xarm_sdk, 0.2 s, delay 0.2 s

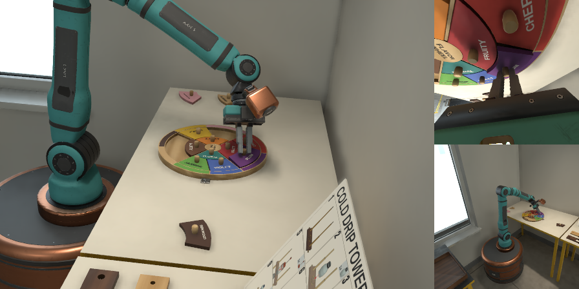R 644 53 43, 32 -49 -81, 81 58 -3, 13. Base. Camera 1132 -1115 687, -39 80 -45, 88 46 6
arm.set_servo_cartesian([644.0, 53.4, 43.0, -178.0, 35.5, 126.7])
arm.set_gripper_position(97)
base.move(0.0, 0.0, 0.0)

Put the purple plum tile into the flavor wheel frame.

arm.set_servo_cartesian([642.4, 55.1, 35.8, -179.4, 40.1, 125.9])
arm.set_gripper_position(3)
base.move(0.0, -0.1, 0.0)
